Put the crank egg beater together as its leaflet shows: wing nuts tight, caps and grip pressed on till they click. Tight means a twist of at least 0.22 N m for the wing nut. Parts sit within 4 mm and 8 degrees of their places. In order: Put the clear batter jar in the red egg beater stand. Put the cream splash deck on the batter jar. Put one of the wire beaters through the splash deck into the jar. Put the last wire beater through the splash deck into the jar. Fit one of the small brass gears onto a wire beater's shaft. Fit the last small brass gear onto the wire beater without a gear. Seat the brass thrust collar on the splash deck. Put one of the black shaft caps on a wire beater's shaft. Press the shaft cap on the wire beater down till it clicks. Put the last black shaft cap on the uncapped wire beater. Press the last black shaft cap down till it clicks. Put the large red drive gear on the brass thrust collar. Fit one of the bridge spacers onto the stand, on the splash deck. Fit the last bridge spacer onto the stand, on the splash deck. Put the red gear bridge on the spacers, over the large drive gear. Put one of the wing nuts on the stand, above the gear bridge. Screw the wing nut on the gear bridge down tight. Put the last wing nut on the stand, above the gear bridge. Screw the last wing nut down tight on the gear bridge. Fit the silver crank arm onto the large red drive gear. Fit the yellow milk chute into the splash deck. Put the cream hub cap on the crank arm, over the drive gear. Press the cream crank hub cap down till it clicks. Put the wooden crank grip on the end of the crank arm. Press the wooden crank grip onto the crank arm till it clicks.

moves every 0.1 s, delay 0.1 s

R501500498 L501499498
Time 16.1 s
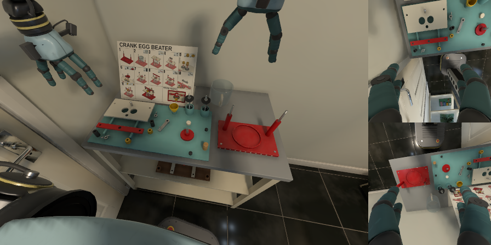C552 R536540340500600500405500530111t519434631i519566631m481566631r481434631e559507270 L420563338500600500595500470112t519566631i519434631m481434631r481566631e385526272

B503497498
B510488491
B519476483
B527465476
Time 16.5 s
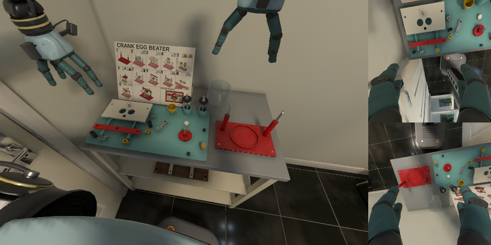C551 R537540340501600500405501530111t519434631i519566631m481566631r481434631e560507271 L421563338501600500595499470112t519566631i519434631m481434631r481566631e386525272

B533457471
B536453468
B535454468
B532460471
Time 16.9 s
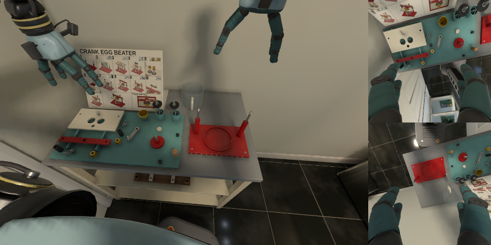C552 R537541340500600500405500530111t519434631i519566631m481566631r481434631e555507269 L421563338500600500595500470112t519566631i519434631m481434631r481566631e381525269

B526468477
B517478485
B507490493
hold
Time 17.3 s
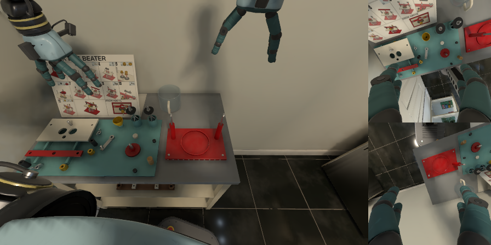C552 R536540339500600500405500530111t519434631i519566631m481566631r481434631e557507268 L420563337500600500595500470112t519566631i519434631m481434631r481566631e382526270

hold
hold
hold
hold
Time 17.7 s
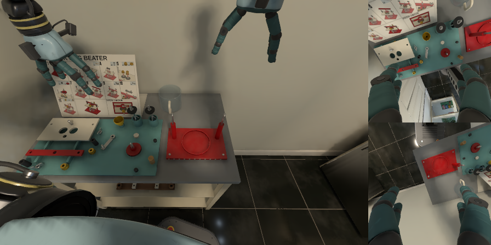C551 R536540340500600500405500530111t519434631i519566631m481566631r481434631e560507270 L420563338501600500595499470112t519566631i519434631m481434631r481566631e386526272

L503499499
hold
hold
hold
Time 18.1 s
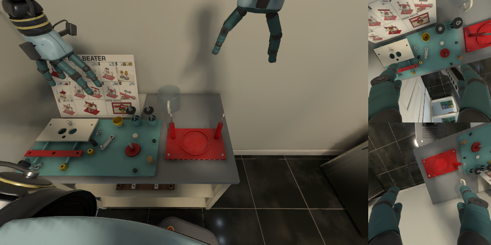C552 R536540340500600500405500530111t519434631i519566631m481566631r481434631e559507270 L420563338500600500595500470112t519566631i519434631m481434631r481566631e384526272

hold
hold
hold
hold
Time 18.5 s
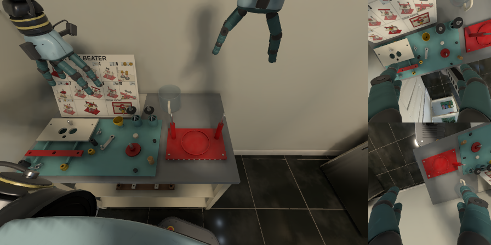C552 R537540340500600500405500530111t519434631i519566631m481566631r481434631e559507270 L420563338500600500595500470112t519566631i519434631m481434631r481566631e385526272

R505499489
R510499479
R519499464
R525499452
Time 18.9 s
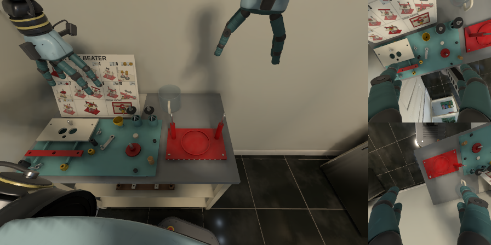C552 R538540338500600500405500530111t519434631i519566631m481566631r481434631e562505267 L420563338500600500595500470112t519566631i519434631m481434631r481566631e385526272

R530499441
R532500435e556482448
R531500436e553490451
R528500443e549499458
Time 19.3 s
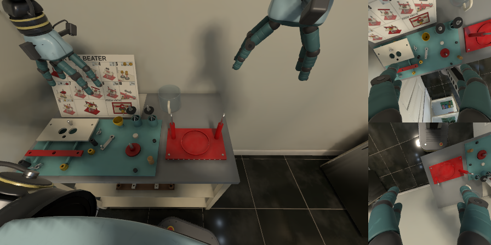C551 R547540320500600501405500530111t519434631i519566631m481566631r481434631e578496253 L420563338500600500595500470112t519566631i519434631m481434631r481566631e385526272

R523499455e540505470
R518499466e529507479
R512499479
hold
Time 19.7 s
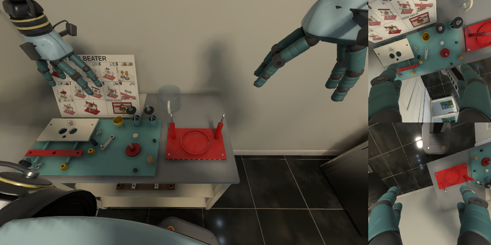C551 R554540307500600501405500530111t519434631i519566631m481566631r481434631e591496241 L420563338500600500595500470112t519566631i519434631m481434631r481566631e384526272

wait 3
R501500498
hold
Lt500502499i500498499m500498499r500502499
Lt500509496i500491496m500491496r500509496
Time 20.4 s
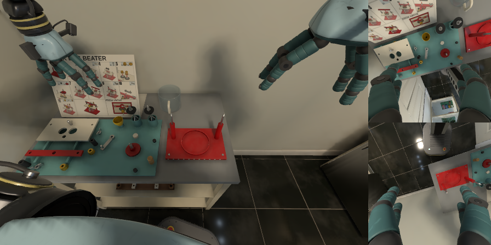C551 R555540305500600500405500530111t519434631i519566631m481566631r481434631e594497240 L420563338500600500595500470112t519566631i519434631m481434631r481566631e385526272

Lt500519489i500481489m500481489r500519489
Lt500524484i500476484m500476484r500525484
Lt500520486i500479485m500479485r500521485
hold
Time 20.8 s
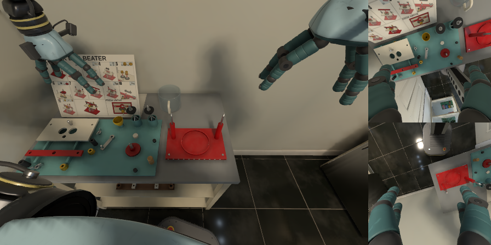C551 R555540305500600500405500530111t519434631i519566631m481566631r481434631e594497240 L420563338500600500595500470112t519583622i519419623m481419623r481581623e385526272

hold
Lt500501499
hold
L500500499
L498502500500498499500
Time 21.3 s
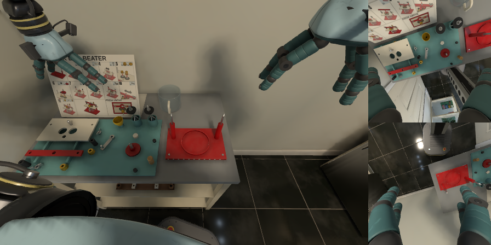C551 R555540305500600500405500530111t519434631i519566631m481566631r481434631e594497240 L420563338500600500595500470112t519594613i519406613m481406613r481594613e385526272

L495507502501496496500
L492514506501493493500
L490522510501491490500
L491531515501489488500e492532504
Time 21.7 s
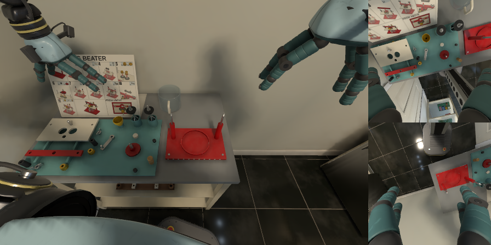C551 R555540305500600500405500530111t519434631i519566631m481566631r481434631e593497240 L418566339505600501597495475112t519595613i519406613m481406613r481594613e383528272

L496539519501488486500e493538507
L506546524500488485500e496545515
L519551529500490486500e502548524
Re499500501 L535552534500494488500e509547532
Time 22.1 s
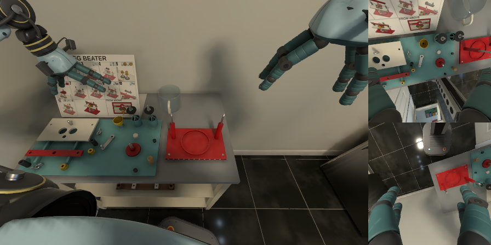C551 R555540305500600500405500530111t519434631i519566631m481566631r481434631e594497240 L417578346520598502597480487112t519595613i519406613m481406613r481594613e381539274

L550550537500497491500e516542540
L563543540502501495500e524530547
L571534539504504499500e532519552
L573524538506506504500e536506551
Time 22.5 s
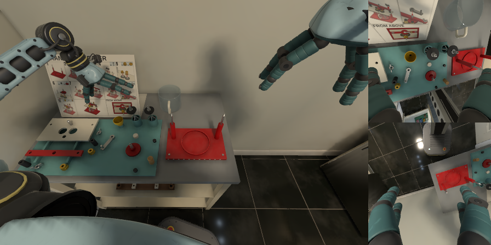C551 R555540305500600500405500530111t519434631i519566631m481566631r481434631e594496239 L432594358530595502595470491112t519595613i519406613m481406613r481594613e385553285

L569514536509507508500e538494548
L561504534512507512500e539484544
Re500500501 L551496532514507514500e537477536
L540490529514505514500e534474529
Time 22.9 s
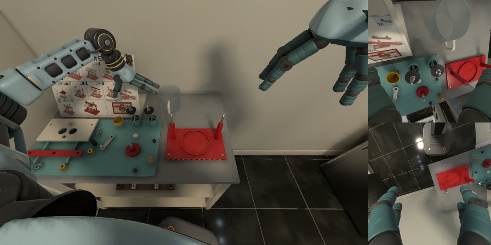C552 R555540305500600500405500530111t519434631i519566631m481566631r481434631e593497239 L452599369523597507596479482112t519595613i519406613m481406613r481594613e396554300

L529486525514504513500e529473522
L519486520512503512500e523475515
L512488515510502509500e517481510
L506491509
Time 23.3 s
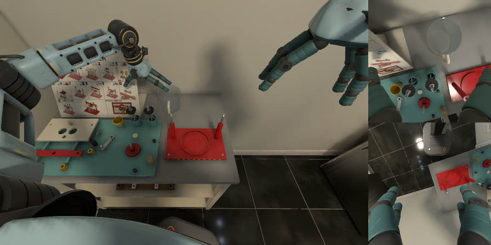C552 R555540305500600500405500530111t519434631i519566631m481566631r481434631e593496239 L461596378509598519597496475112t519595613i519406613m481406613r481594613e406546308

hold
hold
hold
hold
hold
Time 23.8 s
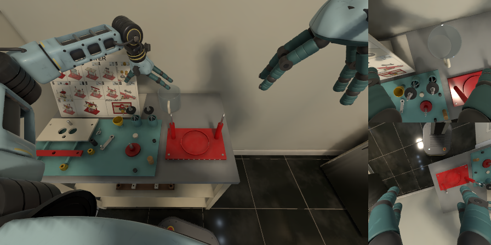C552 R555540305500600500405500530111t519434631i519566631m481566631r481434631e593496239 L462594380506597523597500475112t519595613i519406613m481406613r481594613e408543309

hold
L501499497
hold
L501498497
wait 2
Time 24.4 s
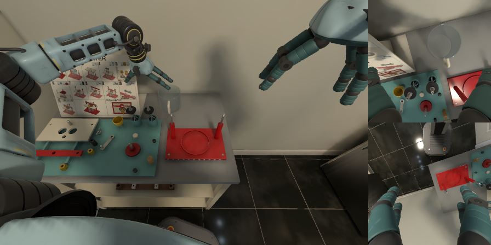C552 R555540305500600500405500530111t519434631i519566631m481566631r481434631e593496239 L462594380507597523597500475112t519595613i519406613m481406613r481594613e408543309

hold
L505504503501500500500t500493505i500507505m500507505r500493505
L510510509502500500500t500486509i500513509m500513509r500487509
L518517516503499500500i500513509m500513509r500487509
L525523522504499499500t500489506i500512507m500512507r500488507
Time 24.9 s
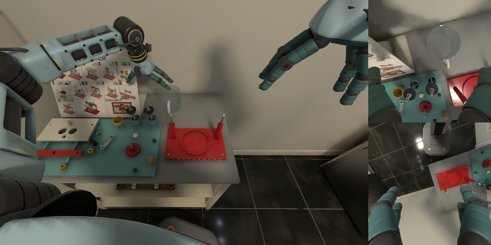C551 R555540305500600500405500530111t519434631i519566631m481566631r481434631e593496239 L463595381507597524597500475112t519588618i519411617m481411617r481589617e409543310

L531529528505499499500t500495503i500511506m500511506r500489506
L534533531506499499500t500497502i500502500m500502500r500498500
L533533530507499499500t500494503i500511505m500511505r500489505
L529530526506499499500t500483506i500527509m500527509r500473509
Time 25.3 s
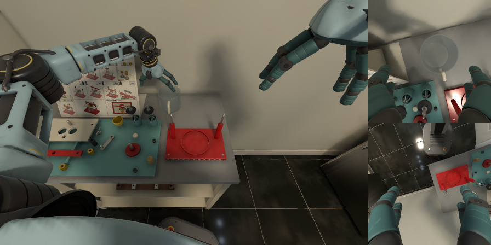C552 R555540305500600500405500530111t519434631i519566631m481566631r481434631e593496239 L470602388507596527597500476112t519578623i519423624m481423624r481577624e418546315

L521525519505499499500t500496502i500505503m500505503r500495503
L514520512504500499500t500505498i500492497m500492497r500508497
L507513506
hold
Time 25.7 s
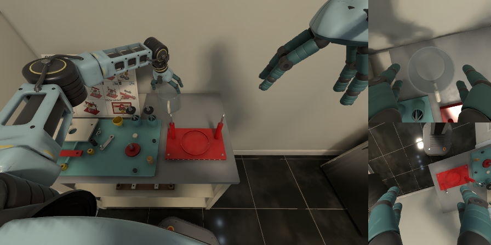C552 R555540305500600500405500530111t519434631i519566631m481566631r481434631e593496239 L479612396507595532597500477112t519571627i519433629m481433629r481567629e428551318

L501503500
hold
hold
hold
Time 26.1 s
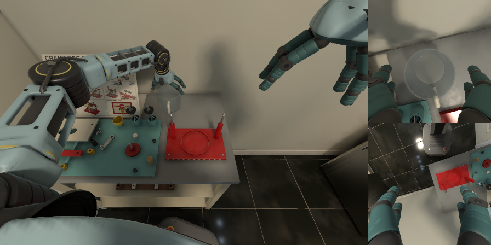C552 R555540305500600500405500530111t519434631i519566631m481566631r481434631e593496239 L480614397508594533597500477112t519577624i519423625m481423625r481577625e429551319

L500505499
L500512499
L500519499500499500500
L500522499
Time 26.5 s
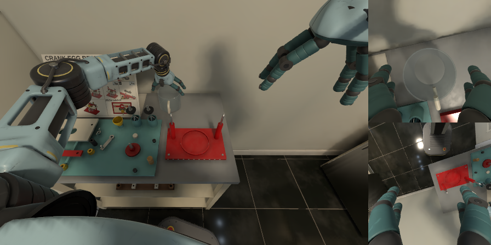C552 R555540305500600500405500530111t519434631i519566631m481566631r481434631e593496239 L480616397508594533597500477112t519577624i519423625m481423625r481577625e429552319

L501522499
L501519498
L500512498
hold
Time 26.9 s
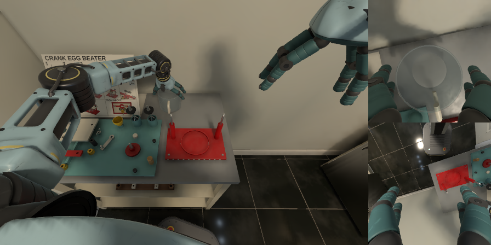C552 R555540305500600500405500530111t519434631i519566631m481566631r481434631e593496239 L480623397508594533597500477112t519577624i519423625m481423625r481577625e431555319

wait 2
L500499499
hold
Lt500496503i500506504m500506504r500494504
hold
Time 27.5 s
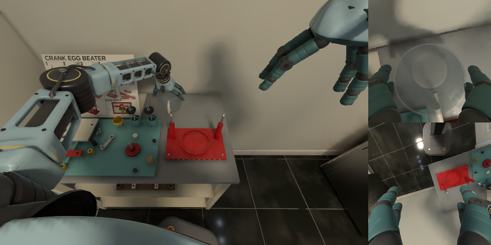C552 R555540305500600500405500530111t519434631i519566631m481566631r481434631e593496239 L480624397508594533597500477112t519577624i519423625m481423625r481577625e431556319

Lt500495503i500506504m500506504r500494504
Lt500495503i500507503m500507503r500493503
Lt500495503i500507503m500507503r500493503
Lt500496503i500502501m500506503
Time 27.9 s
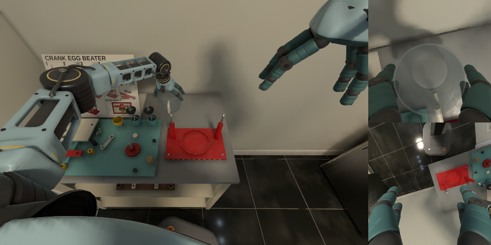C552 R555540305500600500405500530111t519434631i519566631m481566631r481434631e593496239 L480624397508594533597500477112t519571628i519429629m481430629r481570629e431556319

Lt500501500m500499500r500501500
Lt500492503i500513505m500511504r500489504
Lt500482505i500529507m500526506r500475506
Lt500474506i500540507m500539506r500462506
Lm500536505
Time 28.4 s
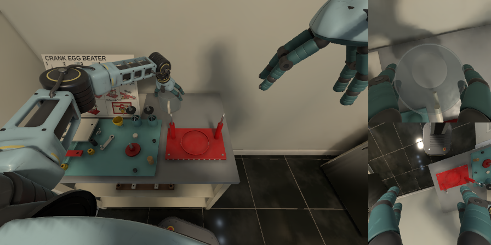C551 R555540305500600500405500530111t519434631i519566631m481566631r481434631e593496239 L480624397508594533597500477112t519568630i519432630m481434631r481566631e430556319

L500497499i500538506
L500493499i500537506
L500484499
L500473498
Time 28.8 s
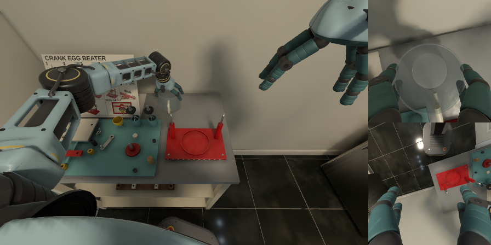C552 R555540305500600500405500530111t519434631i519566631m481566631r481434631e593496239 L480623397508594534597500477112t519566630i519433630m481436631r481564631e430556319

L501459498
L502447496
L505438490
L509433481
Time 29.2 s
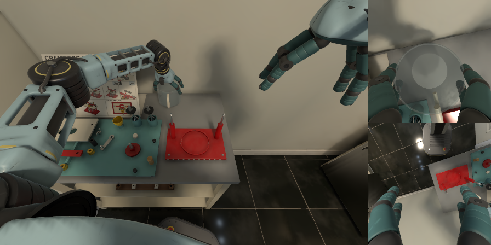C552 R555540305500600500405500530111t519434631i519566631m481566631r481434631e593496239 L480611397508594534597500477112t519566630i519433630m481436631r481563631e429551319

L516436467500501500500e489470495
L522444454e488472494
L527455442e488475493
L531463436
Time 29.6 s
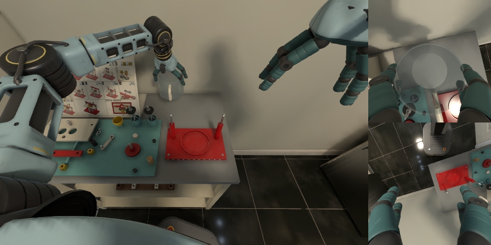C552 R555540305500600500405500530111t519434631i519566631m481566631r481434631e593496239 L485592387508594534597500477112t519566630i519433630m481436631r481563631e425543317

L533468433499501500500
L534471431
L533472431
L533472430499501501500
